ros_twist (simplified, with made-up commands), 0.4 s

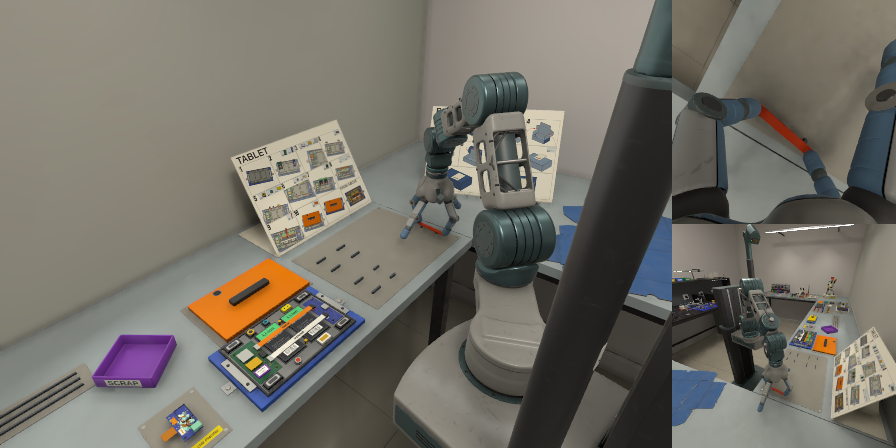R 489 -331 847, 0 0 -100, 100 1 0, 78, tips 0 -48 157, 125 0 138, 0 48 158, -124 0 138. Base. Camera -138 514 1473, 68 -52 -52, -63 -78 -4

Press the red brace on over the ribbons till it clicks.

twist: {linear: {x: -0.001, y: -0.001, z: 0.000}, angular: {x: 0.00, y: 0.00, z: 0.00}}
gripper: {position: 0.057}
thumb: {thumb_x: 0.000, thumb_y: 0.013, thumb_z: 0.000}
index: {index_x: -0.002, index_y: 0.000, index_z: 0.002}
middle: {middle_x: 0.000, middle_y: -0.015, middle_z: -0.001}
ring: {ring_x: 0.000, ring_y: 0.000, ring_z: 0.000}
cmd_vel: {linear: {x: 0.000, y: 0.000}, angular: {z: 0.000}}
